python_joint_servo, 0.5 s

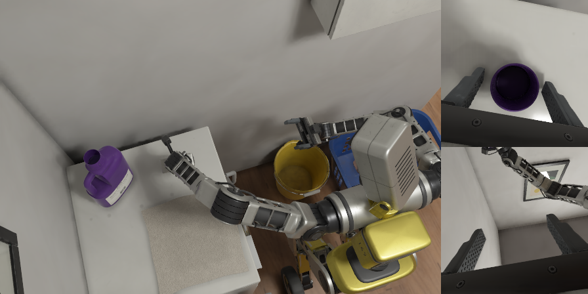R joints 67 12 -113 72 -130 -74 -166, 398 117 41, -12 79 60, -99 -3 -16, 89. L joints -18 131 -26 89 -23 36 -37, 427 548 24, 37 -3 -93, -7 -100 0, 84. Torso joints 289. Camera -172 550 1475, 39 -11 -92, -30 -95 -2
right.servo_j([1.177, 0.211, -1.968, 1.264, -2.264, -1.291, -2.894])
right.gripper.move(0.089)
left.servo_j([-0.309, 2.294, -0.447, 1.550, -0.400, 0.634, -0.642])
left.gripper.move(0.084)
torso.move(0.289)

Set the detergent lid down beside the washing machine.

right.servo_j([1.178, 0.212, -1.968, 1.265, -2.264, -1.290, -2.894])
left.servo_j([-0.104, 2.378, -0.542, 1.620, -0.404, 0.741, -0.625])
